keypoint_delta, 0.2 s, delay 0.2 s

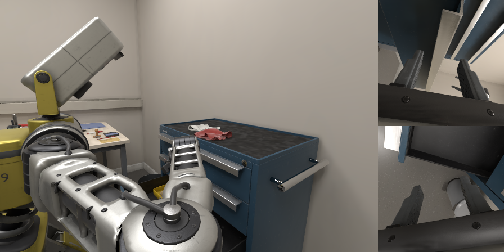R 22 348 447, 14 98 11, 38 -15 91, 56. L -407 515 785, 100 3 4, 3 -100 0, 52. Base. Camera 614, 0 20 98, 100 0 0

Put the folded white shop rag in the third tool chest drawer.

R500500500 L499501499499499501500499501 B500500500
